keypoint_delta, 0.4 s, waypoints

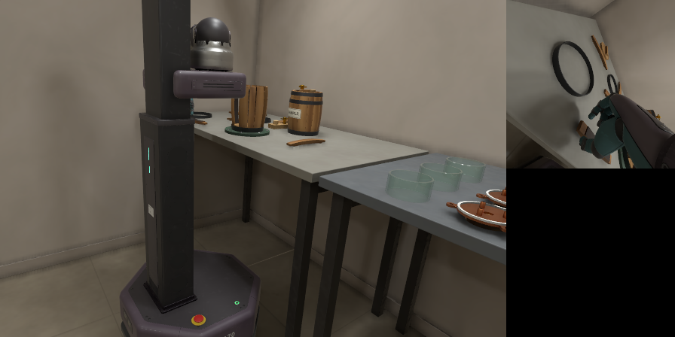R -326 237 1677, 29 90 -32, 78 -3 62, 22, tips 15 21 124, 15 74 126, 7 43 74, -10 40 66, -21 39 60. Base. Camera 1073, 2 29 96, 100 -6 0

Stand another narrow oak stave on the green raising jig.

R499518499498501500505500506t500500500i500499500m500500499r500500500l500500500 B500500500
